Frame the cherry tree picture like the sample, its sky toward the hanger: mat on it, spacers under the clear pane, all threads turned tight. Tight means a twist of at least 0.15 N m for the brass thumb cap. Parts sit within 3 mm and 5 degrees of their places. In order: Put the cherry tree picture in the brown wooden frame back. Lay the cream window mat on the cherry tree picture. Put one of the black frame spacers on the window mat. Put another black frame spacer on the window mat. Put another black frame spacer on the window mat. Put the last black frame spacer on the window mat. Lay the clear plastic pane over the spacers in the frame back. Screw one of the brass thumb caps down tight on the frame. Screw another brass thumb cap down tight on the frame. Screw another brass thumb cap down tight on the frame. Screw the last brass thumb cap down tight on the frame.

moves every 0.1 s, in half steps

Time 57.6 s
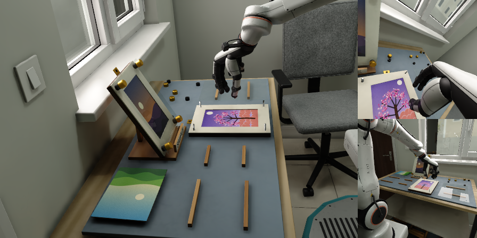C527 R533628544501600498451502587037t522538677i534595678m509596678r486557594l470556585e651535499

B494447500
B494453500
B495457500
B496463500
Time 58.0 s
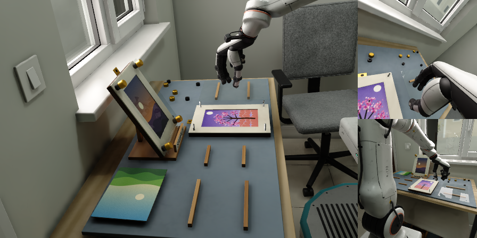C527 R537628565501600498451502587037t522538677i534595678m509596678r486557594l470556585e655535520

B497468500
B497475500
B497481500
B498488500
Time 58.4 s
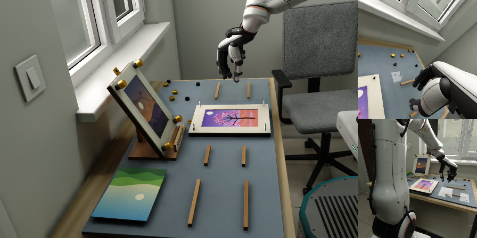C527 R540628577501600498451502587037t522538677i534595678m509596678r486557594l470556585e657535531

B500494500
hold
hold
hold
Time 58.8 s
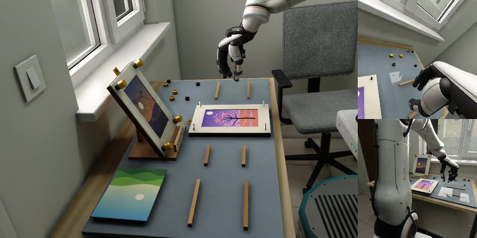C527 R540628578501600498451502587037t522538677i534595678m509596678r486557594l470556585e657535533

hold
R477500506500502500500t500501500m500499500
R451504511500506500500t500503499
R425508516500510500500t500508499i500498500m500497499r500500497l501500497
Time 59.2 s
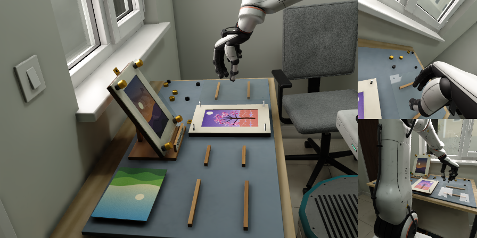C527 R534628579501600498453502588035t522538676i534595678m509595678r486557594l470556585e652536534

R411508519500512500500t500501500i500501500m500499500r500500499l500499500
R403508520501510502500t500503500i500499500m500498500r500500499l500500499
R403508520501510502500t500498501r500500502l500500502
R406506521501512502500t500501500m500499500r500500501l501500501
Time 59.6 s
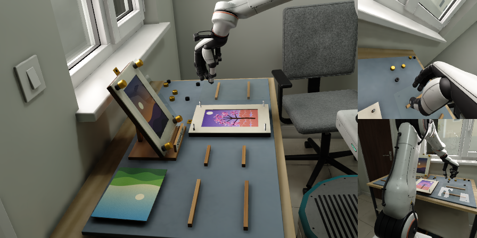C527 R514630583502600498461503592030t522542676i534594678m509593678r486557593l469556584e630543538

R411508519501510502500t500506499i499497500m500497499r500501498l501500498
R431510516501508504500t500499500i500499500m500500501r500500501l501500500
R457510511501506504500m500500501r500500501l500500501
R479510506
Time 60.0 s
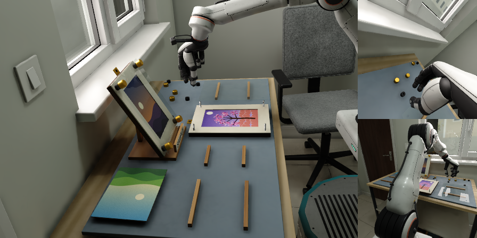C527 R498633587502600498467502594029t522543676i533593678m509592678r486557594l470556584e614552540

R494512502
R502508499m500500499
hold
R502498499
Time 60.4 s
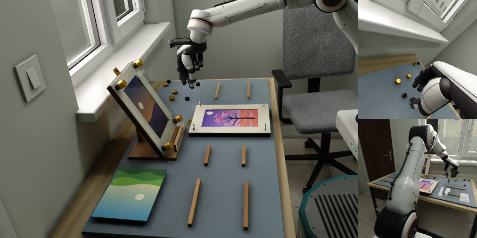C527 R497635587501600498467502594030t521541676i534593678m509592678r486557594l470556585e614553540

hold
R500502500
R493520498
R485540495
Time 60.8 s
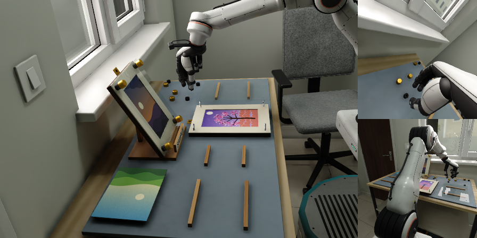C527 R496638587501600498467502594030t521541676i534593678m509592677r486557594l470556585e613554540

R483546495
R488538496
R495528498
R499526498
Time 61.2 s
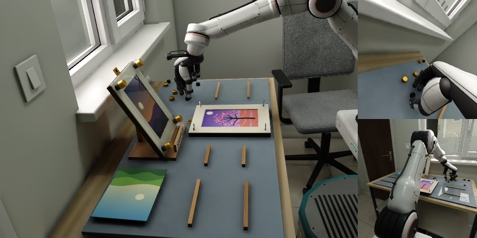C527 R494646586501600498467502594030t521541676i534593678m509592677r486557594l470556585e609557541

R502522499
R503516501
R503506501
hold
R502502499i500500501
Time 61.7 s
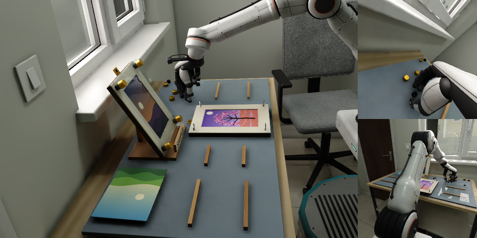C527 R493649586500600499467501594030t521541676i533592678m509592677r486557594l470556585e608558541

hold
Rt500499500
hold
R504502499t500502500i500498500m500498500
Rt500505500i500495500m500496500
hold
R502502499t500504500i500494499m500496500
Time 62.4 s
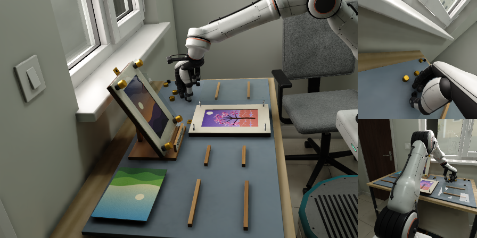C527 R494649586500600499467501594024t521544676i534590679m509589677r486557594l470556585e608557541

Rt500504500i500493499m500496500
Rt500504500i500494499m500496500
Rt500504500i500495500m500496500
Rt500504500i500495500m500496500
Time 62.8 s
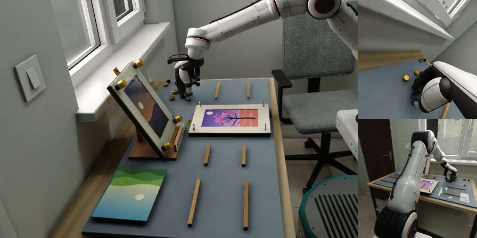C527 R493649586500600499467501594015t522549677i534585678m509584678r486557594l470556585e608558541

Rt500504500i500494500m500496500
Rt500504500i500493499m500496500
Rt499500500i499492499m500501500
Ri499495499m500501500
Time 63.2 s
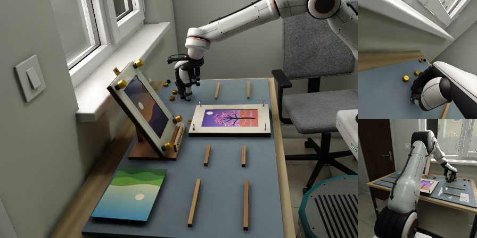C527 R493649586500600499467501594009t522551677i535580679m509581678r486557594l470556585e608558541

Rt500504499i499497499m500498499r500500499l500500499
Rt501510497i499496498m500496498r500500496l501500496
Rt502512497i499495498m500495498
Rr500500496l501501496
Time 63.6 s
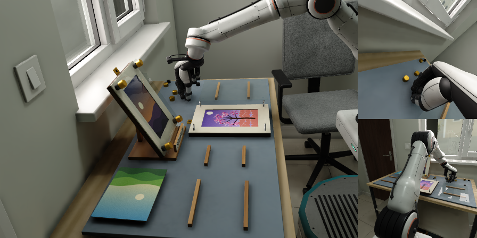C527 R493649586500600499467501594007t521553676i534580679m509581677r486557591l470556582e608558541

Ri498494498r500500496l501501496
Rr500500496
Rt501509497r500501496l501501497
R504500499r500501496l500501497
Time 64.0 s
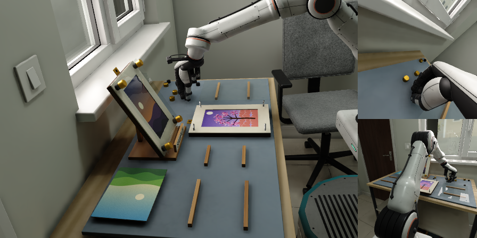C527 R493649586500600499467501594006t521553676i534580679m509581677r486557586l470557578e608558541

R504490499
R504474499r499501496l500501497
R502444499
R501422497i499494498r499501497l500501497
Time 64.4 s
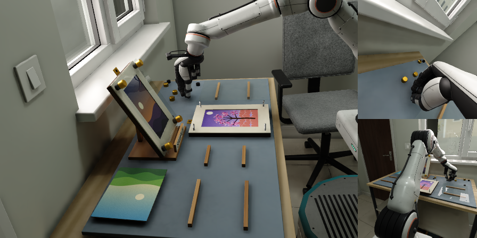C527 R494643586500600498467502594006t521553676i534580678m509581677r486558582l470558574e609556540

R504418488500502500500
R506430470500504500500r500502498l500501499
R510456439500510500500
R511486413499516498500
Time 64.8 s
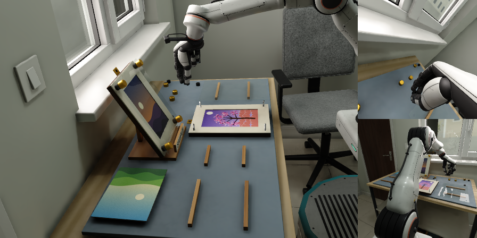C527 R495629579500600498471501596006t521553676i534580678m509581677r486560580l469559572e612554537

R508500397499518498500
R507500395499518498500
R508500397499516498500
R506500398499516498500
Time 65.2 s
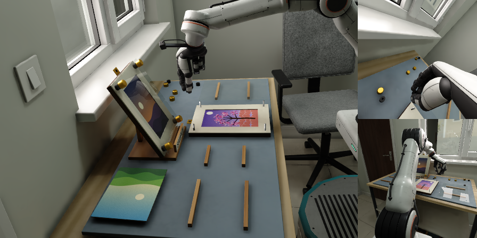C527 R496628557499600499484501599006t521553676i534580678m509581677r486560579l469560572e610555529

R506502398499518498500
R506502398499518498500
R506502398497516499500
R506500398497516499500
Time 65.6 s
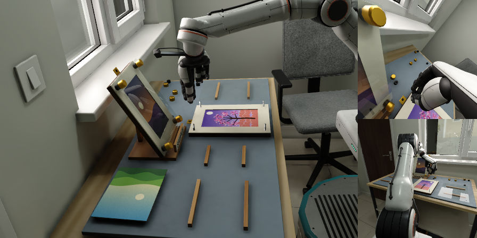C527 R497629535499600499497501600006t521553676i534580678m509581677r486560579l469560572e606560520

R507500402499516498500
R506502411499516498500
R503504433497512499500
R503504454497508499500
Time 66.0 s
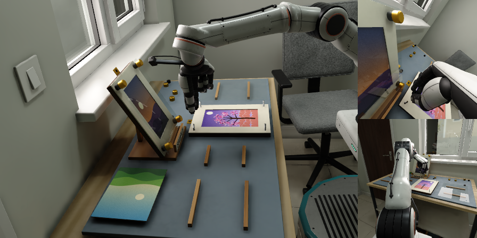C527 R498629516499600499508501600006t521553676i534580678m509581677r486560579l469560572e600568512

R503508480
R502510493
R503506501
hold
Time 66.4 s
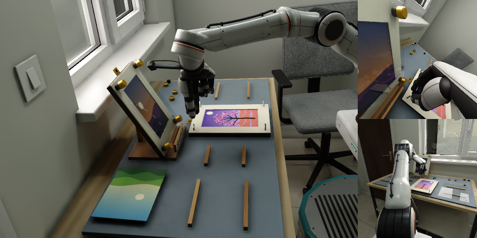C527 R498631513500600499510501600006t521553676i534580678m509581677r486560579l469560572e599570510

hold
hold
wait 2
R503498503
hold
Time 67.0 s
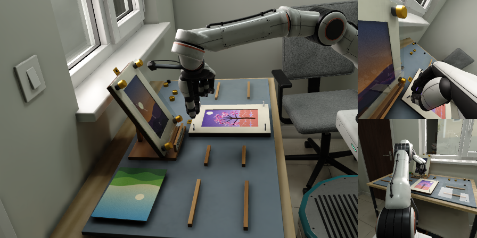C527 R498631513500600498510502600006t521553676i534580678m509581677r486560579l469560572e599570510

hold
hold
R503512501
R503526501
R503532501
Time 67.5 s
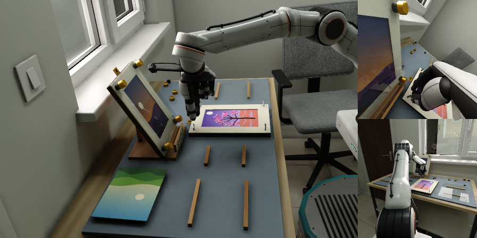C527 R498634513500600498510502600006t521553676i534580678m509581677r486560579l469560572e599569510

R502524499
R502516499
R501510502t502509497m500495498r499501500
R503510501
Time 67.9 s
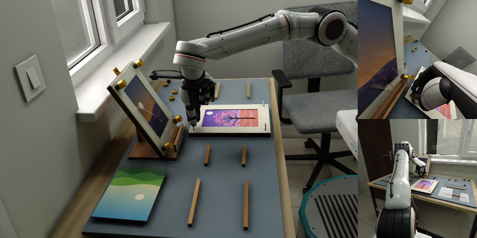C527 R498638513500600498510502600006t521553676i534580678m509581677r486560580l469560572e599570510

R503508501
R503506501
hold
hold
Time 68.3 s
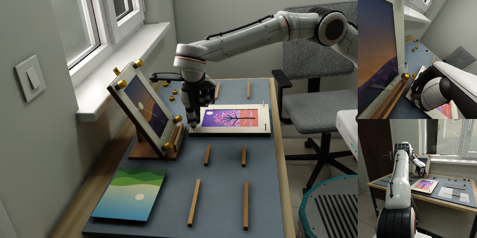C527 R498640513500600498510502600006t522552676i534580678m509580677r485560580l469560572e599570510

R503508501
R503520501
R503522501
R503514501t501507498i499496498m499497499
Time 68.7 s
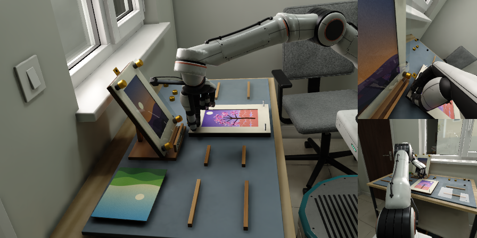C527 R498643513500600498510502600006t522552676i534580678m509580677r485560580l469560572e599570510

R503506503t500502500i500499500m500499500
Rt500499500i500501500m500501500
Rt500499500m501502500
R503500501t500499500i500502500m500503500
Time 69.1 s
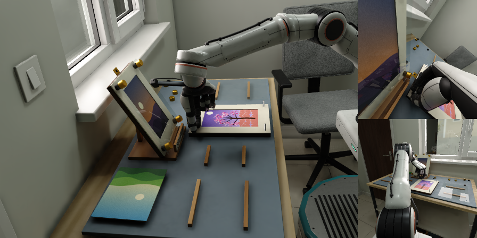C527 R498644513500600498510502600009t522551677i534581678m509581677r485560580l469560572e599570510

Rt500498500i500503500m500503500
Rt500494500i500508500m500506500r500499502l500499502
Rt499492500i500511500m500506501r500498506l500500504
Rt499495500i500511500r500498505l500498505
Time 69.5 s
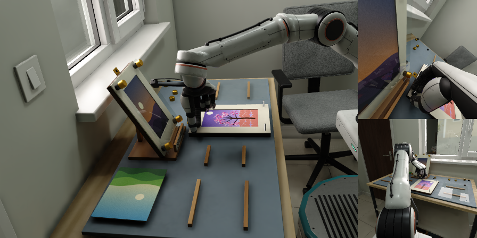C527 R498644513500600498510502600020t522545677i534586678m509587677r485559582l468559574e599570510

Ri500509500r500498509l501497508
hold
Ri499502500m500502500r500499506l501500504
Ri500497501r500500503l501500502
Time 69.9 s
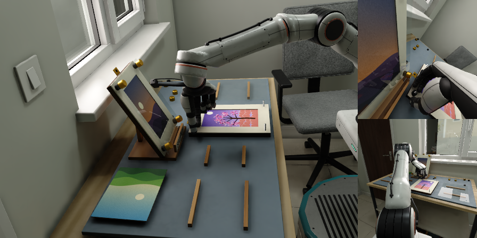C527 R498644513500600498510502600027t521543677i534594678m509589678r486557591l469556582e599570510

Ri500496501r500500503l501500502
Ri500495500
Ri500496500l501499501
R502498499
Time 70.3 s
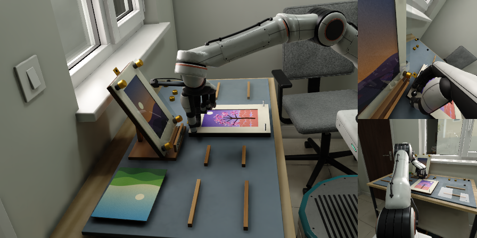C527 R498644513500600499510501600026t521543677i534590678m509590678r486557594l470556584e599570510

R502482499
R503462501t500498500i500502499m500502500
R507446508500494500500
R511444517500486500500t500498500i500503500
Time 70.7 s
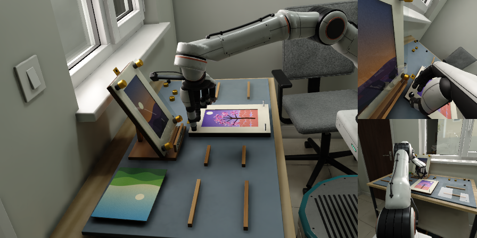C527 R499637513500600499508501600028t521542677i534590678m509592678r486557594l470555584e600568511

R519462529500472500500
R529484539500460500500
R534496541500456500500
R539496548501448502500
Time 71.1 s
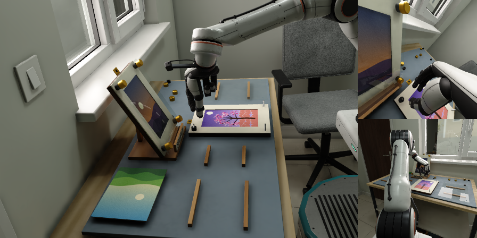C527 R504632520501600498481502598030t521541677i534592678m509592678r486557594l470555584e614554516

R543498555501440502500
R548496561498434501500
R547498564498430501500
R534498560501430502500
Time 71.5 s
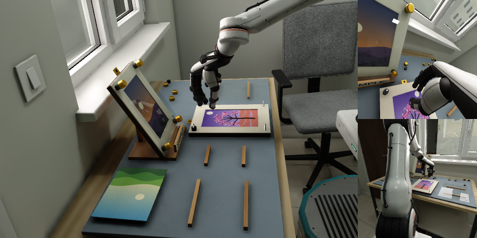C527 R513632533502600498437503577030t521541677i534592678m509592678r486557594l470555584e635540526

R515496548501434502500
R496496537501438502500
R478498527499446503500
R464498519499452503500
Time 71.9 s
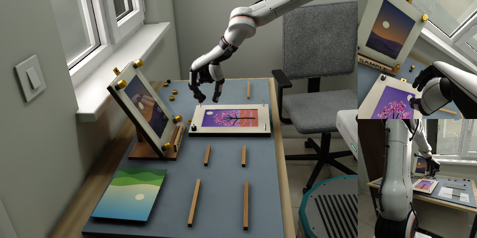C527 R512632541503600499408503540030t521541677i534592678m509592678r486557594l470555584e643538531

R459498515499456503500
R455496512499456503500
R451498511499456503500
R451498511499456503500
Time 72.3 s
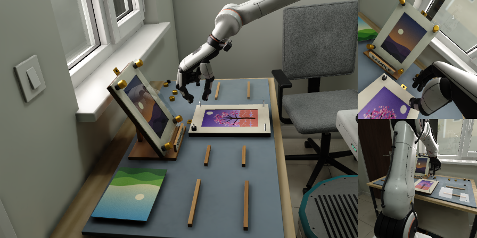C527 R502632544503600500400502507030t521541677i534592678m509592678r486557594l470555584e634541535

R449498512499454503500
R445498511498450501500
R442500510498446501500
R444500510496448501500
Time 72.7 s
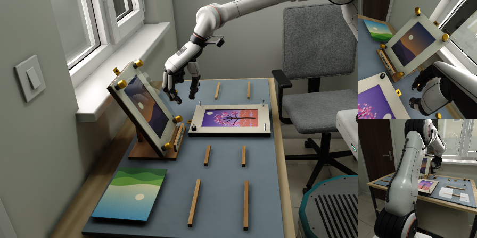C527 R490632546503600502405503470030t521541677i534592678m509592678r486557594l470555584e619549540

R450498509496454501500
R452498509498456501500
R456502507498460501500
R460506508498464501500
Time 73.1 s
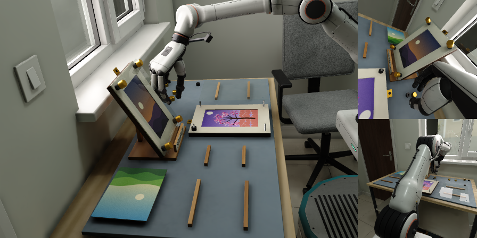C527 R480632548502600502420503439030t521541677i534592678m509592678r486557594l470555584e602565547

R472510506498474501500
R488516502498486501500
R500514500
R502504499
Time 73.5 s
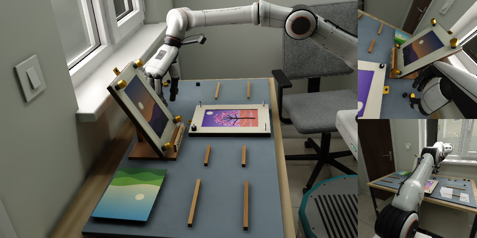C527 R476635549502600501429502430030t521541677i534592678m509592678r486557594l470555584e595575549

hold
hold
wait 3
R501498497
hold
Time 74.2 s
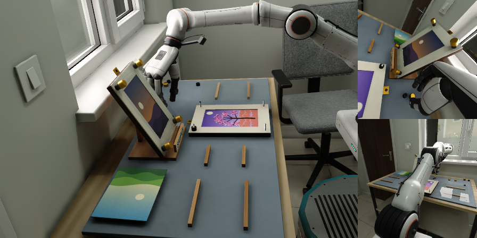C527 R476635549502600501429502430030t521541677i534592678m509592678r486557594l470555584e595575549

hold
hold
R505508496500492500500
R508518493500482500500
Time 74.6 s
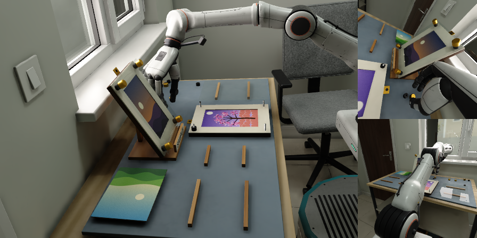C527 R476636548501600502432502427030t521541677i534592678m509592678r486557594l470555584e595575549

R511528490500472500500
R512532487498468501500
R510532488498472501500
R508526493500478500500
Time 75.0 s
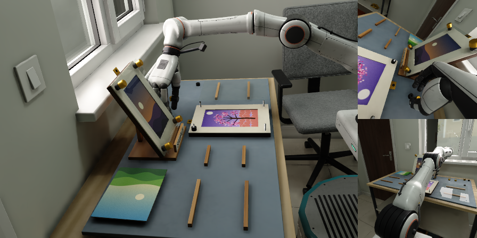C527 R478643546500600502449501414030t521541677i534592678m509592678r486557594l470555584e591582550

R507524495499488498500
R505526496499496498500
R504522499
R502516499
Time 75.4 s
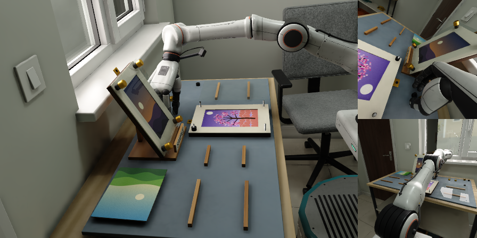C527 R478648545501600502452502412030t521541677i534592678m509592678r486557594l470555584e589585551

R503508501
hold
R503500501i500501500
Rt500504500i500497500m500497500
Rt500506500i500495500m500495500
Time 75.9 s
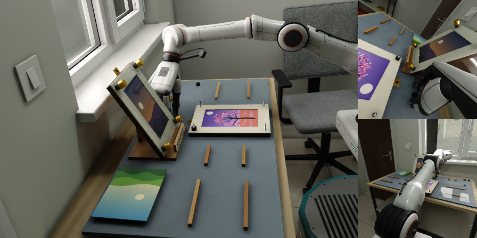C527 R478649545501600501452502412029t521542677i534592678m509592678r486557594l470555584e589585551

Rm500495500
Rt500505500i500493500m500495500
Rt500504500i500493500m500495500
Rt500504500i500493499m500495500
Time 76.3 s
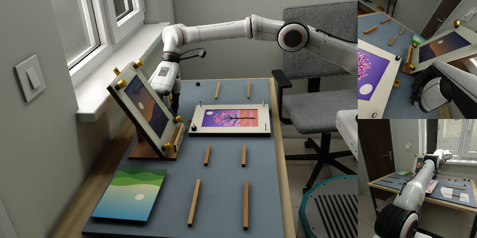C527 R478649545501600501452501412016t522548677i534587679m509585678r486557594l470555584e589585551

Rt500505500i500491499m500495500
Rt499500500i500492499m500499500
Rt500499500
Ri499494499m500500499
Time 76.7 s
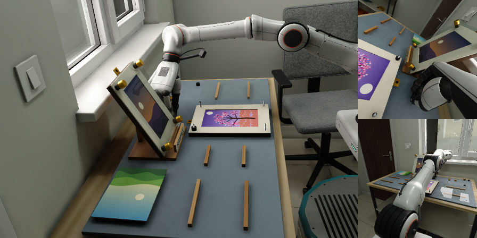C527 R478649545501600501452502412009t522550677i534577678m509583679r486557594l470555584e589585551

Rt500505499i499499500m500497499r500500499
Rt500509498i499498499m500495498r500501496l500501497
Rt501513497i499498499m499493498r500500496l501500496
Rr500500496l501501496
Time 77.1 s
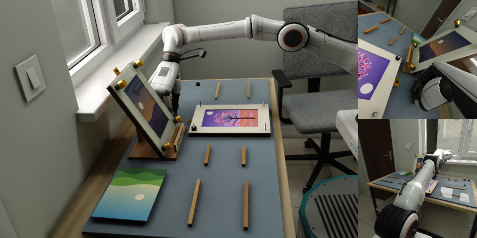C527 R478649545501600502452502412007t522551677i533577678m509583678r486557591l470556582e589585551

Ri499496499r500500496l501501496
Rt500510497i499496498r500500496
Rm500493497r500501496l501501497
R502498499r500501496l500501497
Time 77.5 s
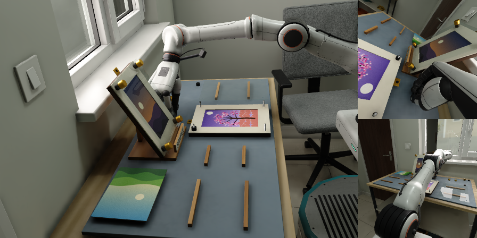C527 R478649545501600502452502412005t522552677i533575677m508582678r486557586l470557578e589585551

R502488499500504500500
R502472499500512500500t499508498i500499500m500494498r500501496l500501497
R502450499500528500500t498506498l500501497
R502432499500546500500t498507498r500501497
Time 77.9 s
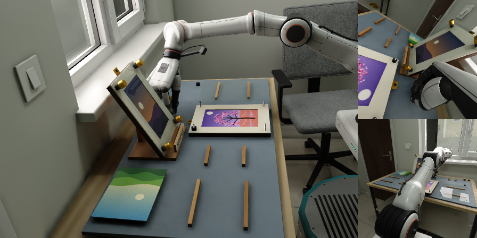C527 R478644545502600501443502418006t522552677i533576677m509583679r486558582l469559574e592579550

R509426501501558502500t498508497r499502498
R517424507501566502500t499509497i499498499m500493497
R540442517501558502500t499510497r499502499
R567470527501546502500
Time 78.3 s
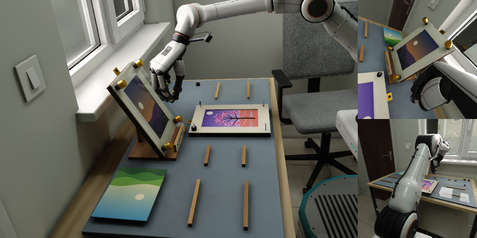C527 R482630547503600500413502451006t522552677i533576677m509583679r486560580l469559573e608559545

R584490533501538502500
R591494535501536502500r500501499
R587498535502532499500
R566498525502524499500
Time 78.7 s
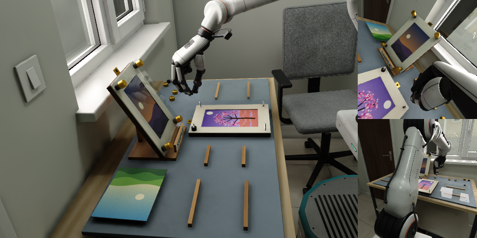C527 R501629554501600499403501477006t522552677i533576677m509583679r486561580l469559573e629544541

R542502517501516497500
R522506509
R508510504
Rt498508498i500499500
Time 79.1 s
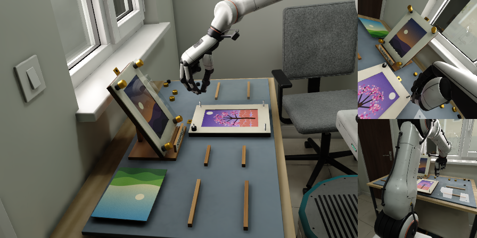C527 R506630556501600500401501484006t522552677i533576677m509583679r486561579l469559573e634541540

R500500500502500499500t497506498m500494497
hold
Ri500499500
R504502499i500501500
